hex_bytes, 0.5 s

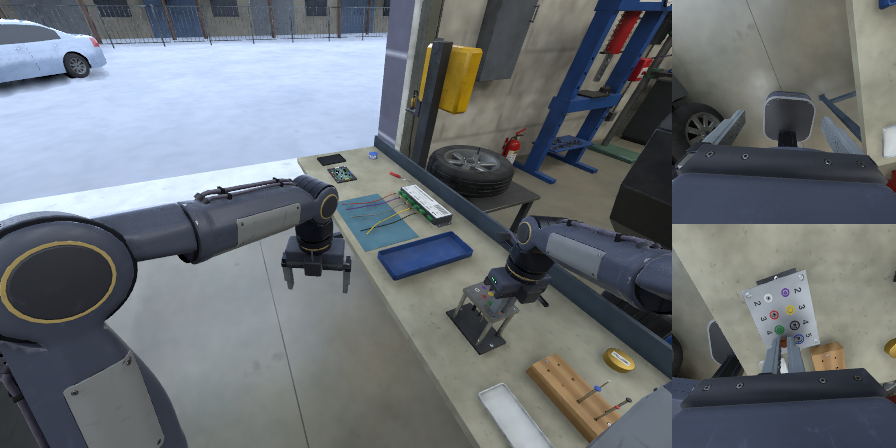R 383 543 375, 0 100 0, 99 0 15, 9. L -40 470 384, 0 100 0, 100 0 -9, 110. Base. Camera 685, 0 62 79, 100 0 0

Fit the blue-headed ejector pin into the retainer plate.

800800800800800800D4C800800800800800800000800800800
